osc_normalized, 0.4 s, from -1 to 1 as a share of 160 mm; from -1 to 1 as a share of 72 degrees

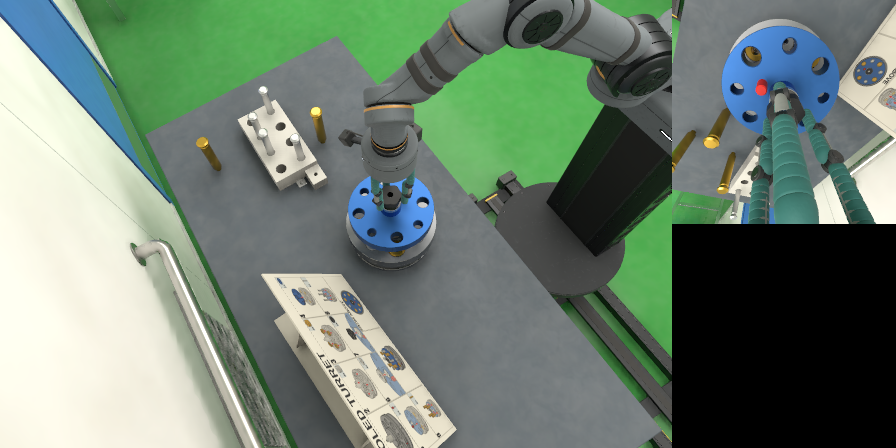R 620 -120 198, 0 0 -100, 28 96 0, 46. Base. Camera 879 301 1122, -13 -42 -90, -86 50 -11

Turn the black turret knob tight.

[0.000, 0.000, 0.000, 0.000, 0.000, 0.000, 0.10, 0.000, 0.000, 0.000]
